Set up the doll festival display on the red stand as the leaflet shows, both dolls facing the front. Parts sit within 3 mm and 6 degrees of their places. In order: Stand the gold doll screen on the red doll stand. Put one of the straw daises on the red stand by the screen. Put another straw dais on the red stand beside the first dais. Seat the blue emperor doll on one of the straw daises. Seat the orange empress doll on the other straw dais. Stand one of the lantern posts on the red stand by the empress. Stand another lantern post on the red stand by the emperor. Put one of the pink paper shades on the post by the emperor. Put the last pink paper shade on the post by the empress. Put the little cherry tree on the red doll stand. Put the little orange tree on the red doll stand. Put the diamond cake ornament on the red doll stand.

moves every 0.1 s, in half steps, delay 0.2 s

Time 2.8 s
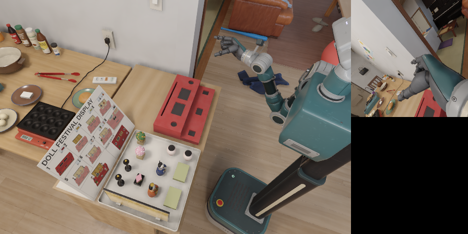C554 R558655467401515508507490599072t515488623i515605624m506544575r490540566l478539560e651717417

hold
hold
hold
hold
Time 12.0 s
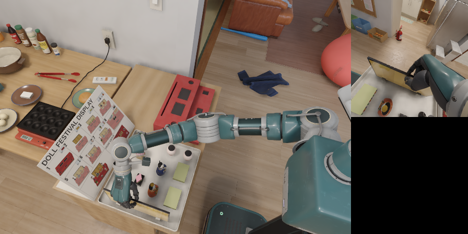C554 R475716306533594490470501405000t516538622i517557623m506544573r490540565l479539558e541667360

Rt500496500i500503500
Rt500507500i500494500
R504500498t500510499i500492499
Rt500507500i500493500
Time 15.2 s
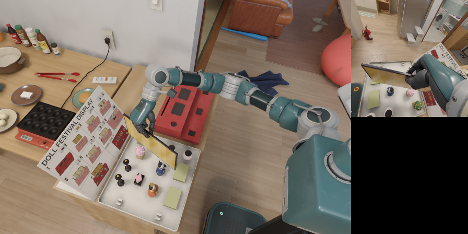C554 R487678359522594474422500437000t514538624i516554626m506545563r490543556l478542551e567658404

R533516610500540500500
R532518609500540500500
R528522608501538498500e572490528
R525524608500538500500t507524490
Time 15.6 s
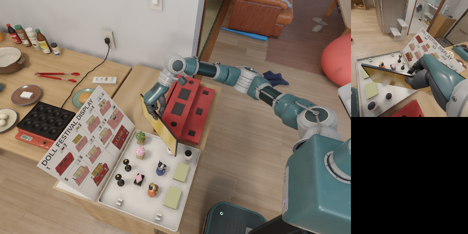C554 R494680381514594469408500461000t514538624i516554626m506545563r490543556l478542551e585659413

R522528608500538500500
R521528610500538500500
R519528609503538500500
R518526610503536500500
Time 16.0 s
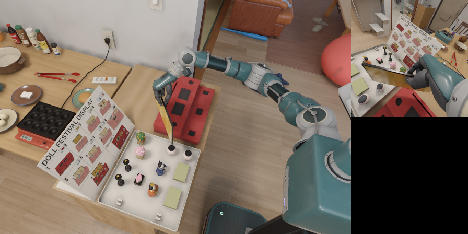C554 R498686404505594466401501487000t514538624i516554626m506545563r490543556l478542551e598657418

R518524610502534501500
R518518610500530500500
R519512609500528500500
R519506606502526501500e495490503
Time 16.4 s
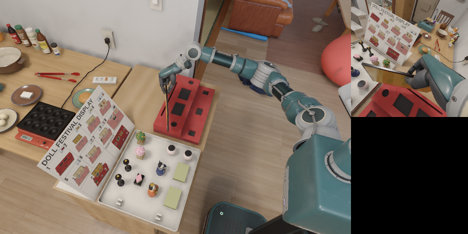C554 R501691427497594466401501511000t514538624i516554626m506545563r490543556l478542551e605656420

R517504595502522501500
R517506579503516500500
R512516550501510498500
R508524529
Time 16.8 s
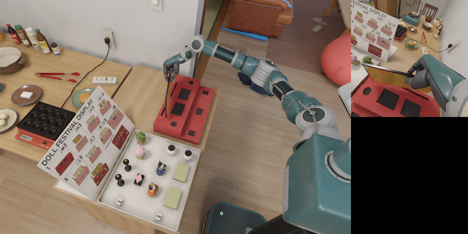C554 R505693448491594467404501527000t514538624i516554626m506545563r490543556l478542551e606655420

R504518511
R503506500502502501500
hold
R502496497
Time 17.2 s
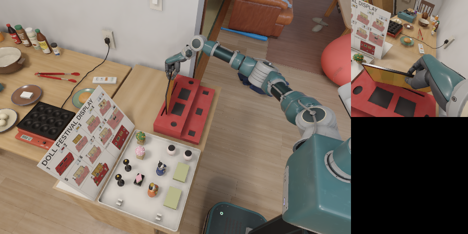C554 R506697454491594467405501530000t514538624i516554626m506545563r490543556l478542551e603656420

R501496498
hold
hold
hold
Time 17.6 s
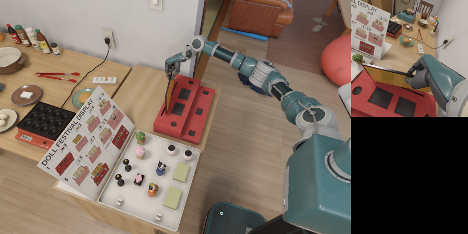C554 R506697454490594468405501531000t514538624i516554626m506545563r490543556l478542551e604656420

R502496494t508524489i505476488
hold
hold
hold
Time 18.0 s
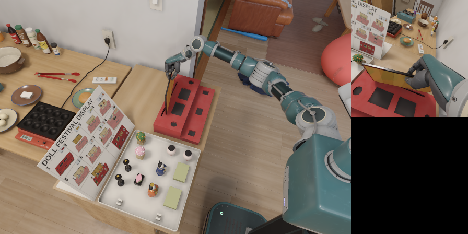C554 R506697453490594468405501531000t515538624i516554626m506545563r490543556l478542551e604656420

R501496496500502500500
R501496496500506500500t504523490
R501498496499510502500
R502500497497514500500
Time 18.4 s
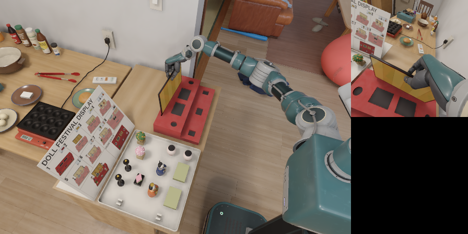C554 R506697453490594468405501532000t517538624i516554626m506545563r490543556l478542551e604656420

R501502498497516500500
R500506497499514502500
R501506496499512502500
R501504496499508502500
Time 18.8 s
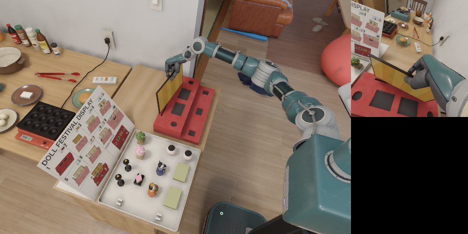C554 R505698453486594467409501541000t517538624i516554626m506545563r490543556l478542551e607656420

R502500497500504500500
hold
hold
hold
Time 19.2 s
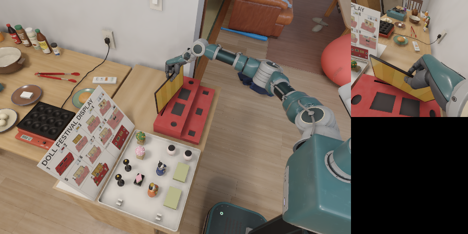C554 R505699453484593468411501545000t517538624i516554626m506545563r490543556l478542551e608656420

R500496497500498500500
R498498499500494500500
R496498499500490500500
R493500499500484500500
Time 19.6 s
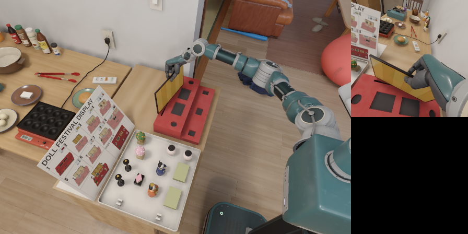C554 R505699453485593467410501544000t517538624i516554626m506545563r490543556l478542551e608656420

R492498501500480500500t503523490i505475488
R492500501503478500500
R492500501503480500500
R494500498500484500500
